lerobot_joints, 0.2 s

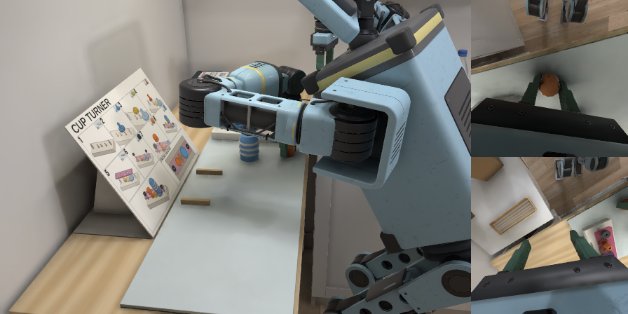R joints 145 68 -82 134 -61 105 67, 334 -281 1037, 0 1 -100, -6 100 1, 78. L joints 125 12 -94 122 91 -85 -76, 329 -9 874, 1 0 -100, 10 99 0, 37. Torso joints 354. Base. Camera -178 1049 1452, 49 -75 -45, -85 -53 -5
{"right_j1.pos": 145.1, "right_j2.pos": 67.9, "right_j3.pos": -81.9, "right_j4.pos": 133.8, "right_j5.pos": -61.3, "right_j6.pos": 104.7, "right_j7.pos": 67.0, "right_grip.pos": 71, "left_j1.pos": 125.0, "left_j2.pos": 11.5, "left_j3.pos": -94.0, "left_j4.pos": 122.0, "left_j5.pos": 91.4, "left_j6.pos": -85.3, "left_j7.pos": -75.6, "left_grip.pos": 33, "t1.pos": 353.9, "forward.pos": 0.0, "left.pos": 0.0, "turn_left.pos": 0.0}

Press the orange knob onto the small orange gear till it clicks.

{"right_j1.pos": 145.1, "right_j2.pos": 67.9, "right_j3.pos": -81.8, "right_j4.pos": 133.8, "right_j5.pos": -61.3, "right_j6.pos": 104.7, "right_j7.pos": 67.0, "right_grip.pos": 71, "left_j1.pos": 126.4, "left_j2.pos": 11.6, "left_j3.pos": -92.0, "left_j4.pos": 121.6, "left_j5.pos": 93.8, "left_j6.pos": -86.5, "left_j7.pos": -76.0, "left_grip.pos": 24, "t1.pos": 354.0, "forward.pos": 0.0, "left.pos": -0.1, "turn_left.pos": 0.0}
